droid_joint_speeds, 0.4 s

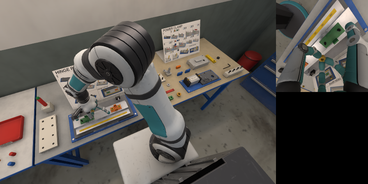R joints -38 22 118 -1 40 49, 420 285 125, 0 -1 -100, 98 -18 0, 14, tips 0 -16 133, 94 -30 143, 9 12 132, -9 12 133, -93 -31 143. Torso joints 733. Base. Head -23 55. Camera 7 160 818, 52 -23 -82, -40 -92 0

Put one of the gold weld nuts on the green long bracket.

[-0.11, 0.13, -0.05, -0.01, -0.09, 0.35, 1.00, 0.000, 0.000, 0.000, 0.000, 0.000, 0.000, 0.000, 0.000, 0.000, 0.000, 0.000, 0.000, 0.000, 0.000, 0.000, 0.000, 0.000, 0.000, 0.000, 0.00, 0.00]
